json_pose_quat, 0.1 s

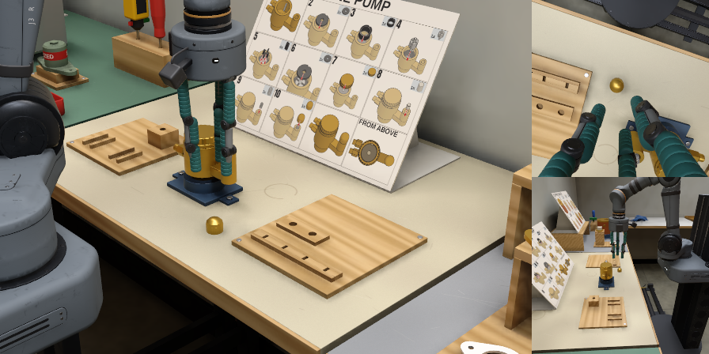R 407 19 109, 1 1 -100, -86 50 -1, 38. Camera -300 -847 633, 61 65 -44, 73 -69 -1
{"arm": {"position": [0.407, 0.019, 0.109], "rotation": [0.007, -0.499, 0.867, 0.001], "gripper": 0.038}}

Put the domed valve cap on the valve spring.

{"arm": {"position": [0.397, 0.012, 0.082], "rotation": [0.002, -0.580, 0.815, -0.001]}}
